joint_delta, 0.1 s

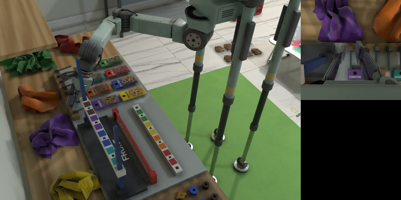R joints 52 88 -81 108 -108 85 53, 803 18 851, 40 1 -92, 3 -100 0, 28. Torso joints 602. Base. Camera 915 1002 1742, -31 -67 -68, -91 42 0

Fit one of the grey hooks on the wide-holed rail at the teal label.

R501500500501500499499500
